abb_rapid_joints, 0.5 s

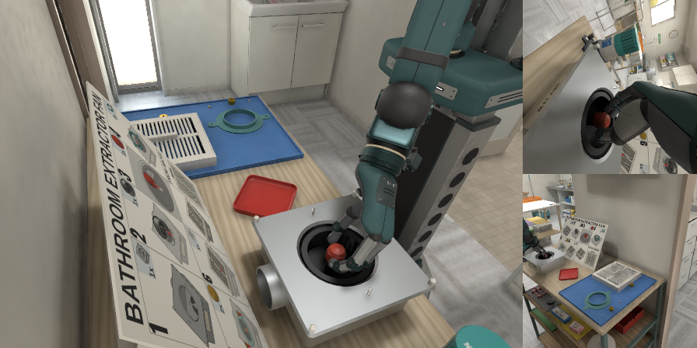R joints -34 42 110 -17 -42, 564 322 82, 43 -20 -88, 41 91 0, 33, tips 14 23 124, 21 70 125, 4 70 125. Torso joints 713. Base. Camera 837 544 496, -38 -67 -64, -89 45 5
MoveAbsJ [-33.6,41.6,109.6,-16.5,-42.1], vmax, fine, tool0;
g_MoveTo 32.7;
Set_thumb [14.4,22.6,124.0];
Set_index [21.1,70.3,125.3];
Set_middle [3.7,70.4,125.4];
Set_torso [713.2];
Set_base [0.0,0.0,0.0];

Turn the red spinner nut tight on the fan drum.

MoveAbsJ [-35.1,42.9,116.0,-33.4,-66.5], vmax, fine, tool0;
g_MoveTo 32.6;
Set_thumb [14.3,22.5,123.9];
Set_index [21.0,69.6,125.3];
Set_middle [3.7,70.5,124.9];
